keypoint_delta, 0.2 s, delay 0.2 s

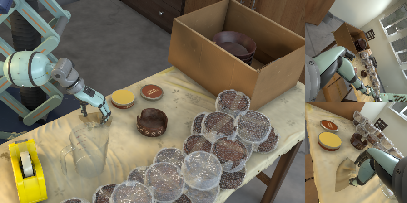R -117 1022 1073, 0 100 0, 99 0 -17, 52, tips 15 14 125, 21 80 126, 4 80 125, -13 81 122. L -65 697 1681, -2 12 -99, -92 -39 -3, 96, tips 15 12 123, 21 -106 124, 4 -106 125, -13 -107 122. Camera 1061, 6 66 75, 100 -9 0

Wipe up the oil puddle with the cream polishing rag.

R510501498495501481505501521t500500500i500500500m500501501r500500500 L500500500
